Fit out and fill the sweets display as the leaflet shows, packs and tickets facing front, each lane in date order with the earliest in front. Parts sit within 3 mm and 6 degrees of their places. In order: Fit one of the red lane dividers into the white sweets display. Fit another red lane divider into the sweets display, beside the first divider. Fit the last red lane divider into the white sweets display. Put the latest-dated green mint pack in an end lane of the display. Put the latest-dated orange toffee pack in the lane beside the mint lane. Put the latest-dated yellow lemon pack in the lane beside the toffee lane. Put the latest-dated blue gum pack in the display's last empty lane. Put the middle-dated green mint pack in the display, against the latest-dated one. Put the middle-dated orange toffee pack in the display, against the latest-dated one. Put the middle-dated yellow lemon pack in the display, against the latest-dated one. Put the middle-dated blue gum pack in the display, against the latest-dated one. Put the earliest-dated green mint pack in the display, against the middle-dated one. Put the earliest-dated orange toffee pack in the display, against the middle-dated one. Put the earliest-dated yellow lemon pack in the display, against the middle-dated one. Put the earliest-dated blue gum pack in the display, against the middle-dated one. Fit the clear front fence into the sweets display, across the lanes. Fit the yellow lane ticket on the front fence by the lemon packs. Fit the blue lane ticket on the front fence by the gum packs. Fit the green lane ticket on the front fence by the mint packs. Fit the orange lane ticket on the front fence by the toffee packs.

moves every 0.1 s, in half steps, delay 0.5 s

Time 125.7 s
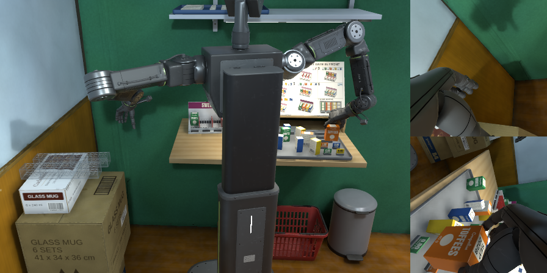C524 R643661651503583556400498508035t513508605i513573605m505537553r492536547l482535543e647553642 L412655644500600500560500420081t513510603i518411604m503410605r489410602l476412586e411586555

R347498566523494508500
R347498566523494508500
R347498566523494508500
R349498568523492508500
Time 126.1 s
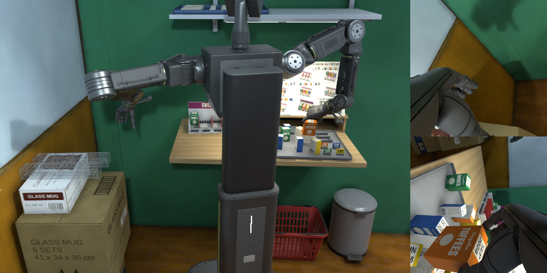C524 R619661663499575566400495505035t513508605i513573605m505537553r491536547l482535543e649555640 L412655644500600500560500420081t513510603i518411604m503410605r489410602l476412586e411586555

R354498568519494508500
R357496566511496505500
R356492565501496503500
R350490563490494501500
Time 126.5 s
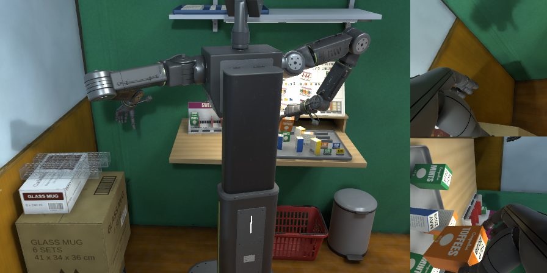C524 R594661674495566575400491501035t513508605i513573605m505537553r491536547l482535543e655570634 L412655644500600500560500420081t513510603i518411604m503410605r489410602l476412586e411586555

R342490563479492498500
R340490564474492495500
R340492564472492491500
R341492565471492490500e366542644
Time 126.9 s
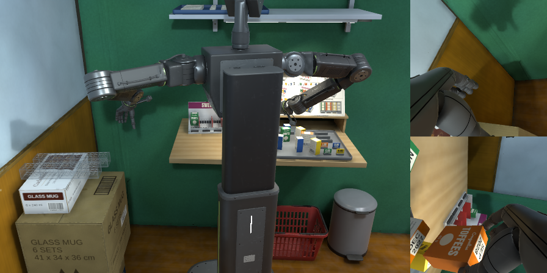C524 R572661686493559581401489499035t513507605i513573605m505537553r491536547l482535543e655599628 L412655644500600500560500420081t513510603i518411604m503410605r489410602l476412586e411586555

R341492565471492490500
R343490566471494490500
R345492567471496490500
R350496570471496490500
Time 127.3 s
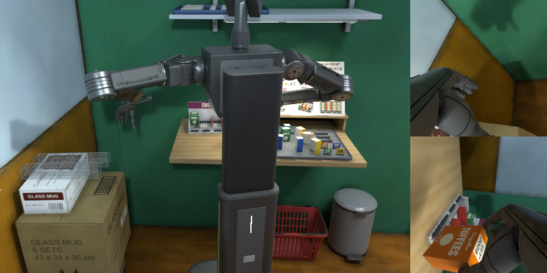C524 R548661697492567574401490499035t513508605i513573605m505537553r491536547l482535543e640617646 L412655644500600500560500420081t513510603i518411604m503410605r489410602l476412586e411586555

R365508573473498489500
R402528571483498493500
R439540563
R472532542
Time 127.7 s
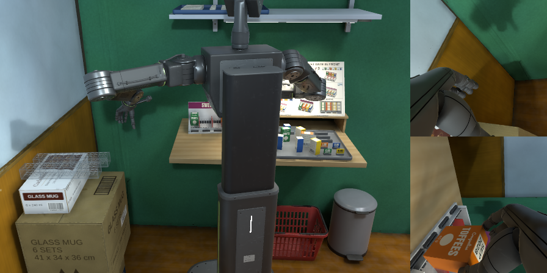C524 R523661709494578562400495497035t513508605i513573605m505537553r491536547l482535543e617620667 L412655644500600500560500420081t513510603i518411604m503410605r489410602l476412586e411586555

hold
R498504506
hold
Rt501513499
